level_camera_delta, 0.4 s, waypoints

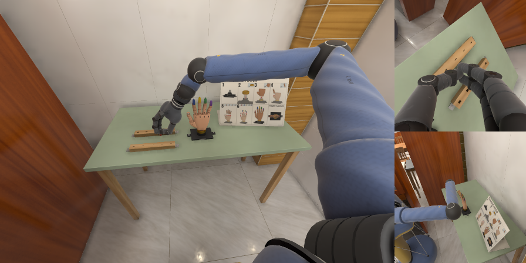R -194 453 556, -56 83 2, -65 -46 60, 0, tips 0 -4 175, 15 3 176, -15 7 177. Base. Head -18 39. Camera 566, 0 64 77, 100 0 0

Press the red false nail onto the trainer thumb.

R594434541509496500500t500525484i500482490m500478488 B500500500 E501500
